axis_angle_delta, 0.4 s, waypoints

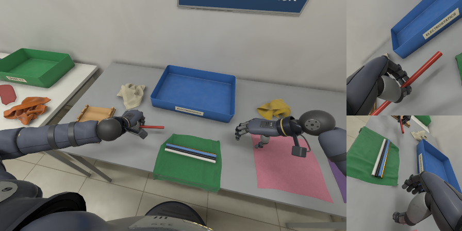R 442 -241 122, 0 0 -100, 38 92 0, 60, tips 15 9 124, 21 84 125, 4 84 125, -13 84 121, -28 87 109. L 457 228 91, 17 -1 -98, -98 8 -17, 8, tips 16 -34 124, 21 -58 125, 4 -56 125, -13 -52 122, -28 -54 109. Base. Head 10 52. Camera 124 13 641, 60 11 -79, 17 -98 0

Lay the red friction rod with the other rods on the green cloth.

right position: 0.0 0.0 0.0; gripper: 6.0; thumb: 0.0 0.0 0.0; index: 0.0 0.0 0.0; middle: 0.0 0.0 0.0; ring: 0.0 0.0 0.0; little: 0.0 0.0 0.0
left position: -5.7 -15.2 -0.5; rotation: -0.08 -0.99 -0.10 5.9; gripper: 0.0; thumb: -0.1 -1.6 -0.5; index: 0.0 1.0 -0.4; middle: 0.0 0.3 -0.1; ring: 0.1 0.3 -0.1; little: 0.0 -0.1 0.0
base: 0.0 0.0 0.0
head: 0.1 0.0
